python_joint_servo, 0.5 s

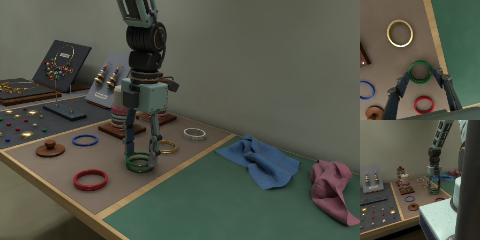R joints 28 42 19 111 -25 32 10, 477 -102 35, -1 -1 -100, -3 -100 1, 71. Torso joints 375. Base. Camera 14 -524 355, 78 53 -34, 59 -80 9
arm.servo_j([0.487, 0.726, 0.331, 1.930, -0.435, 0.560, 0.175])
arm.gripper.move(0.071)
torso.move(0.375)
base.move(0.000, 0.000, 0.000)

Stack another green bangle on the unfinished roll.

arm.servo_j([0.426, 0.600, 0.409, 1.844, -0.339, 0.769, 0.201])
arm.gripper.move(0.067)
